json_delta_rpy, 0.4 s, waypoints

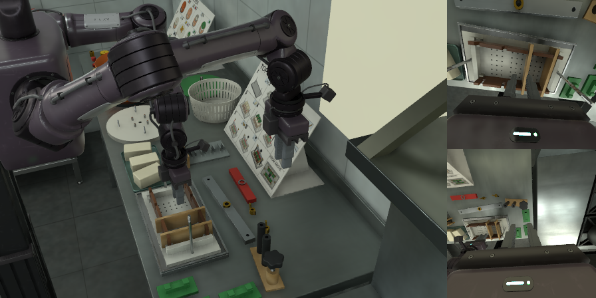R 525 -342 392, 0 1 -100, -1 -100 -1, 24. L 349 -76 124, 0 0 -100, 6 -100 0, 20. Base. Camera 124 -1076 1008, 28 77 -58, 94 -35 -2

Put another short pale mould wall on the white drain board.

{"right": {"position": {"x": 0.6, "y": 1.4, "z": 0.2}, "rotation": {"roll": -0.1, "pitch": 0.0, "yaw": 0.0}}, "left": {"position": {"x": 33.3, "y": 104.9, "z": 38.3}, "rotation": {"roll": 0.4, "pitch": 0.2, "yaw": 26.7}, "grip": 0.22}}
